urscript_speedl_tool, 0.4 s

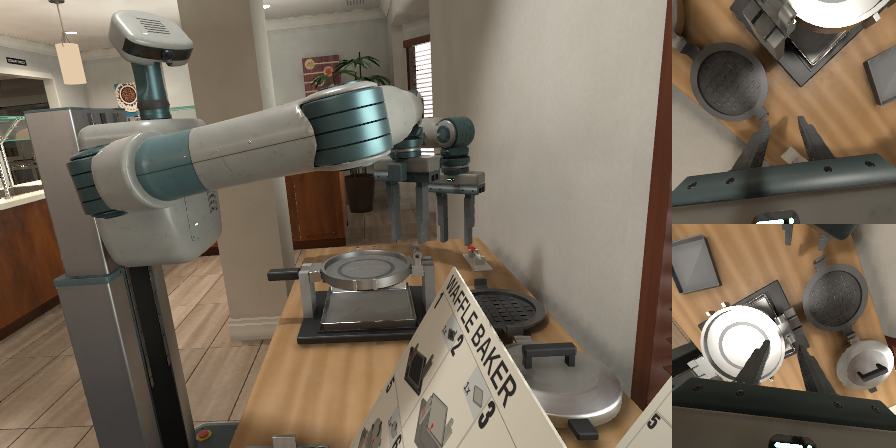R 132 259 867, -1 100 0, 76 1 -65, 52. L 270 322 1011, -1 100 0, -76 -1 65, 52. Base. Camera 1217, -2 25 97, 100 9 0

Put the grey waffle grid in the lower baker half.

speedl(in_tool([0.001, 0.217, 0.060, 0.00, 0.02, -0.63]), a=5) # right
rq_move(152) # right
speedl(in_tool([-0.006, -0.058, 0.052, 0.01, 0.00, -0.64]), a=5) # left
rq_move(151) # left
set_base([0.000, 0.000, 0.000])
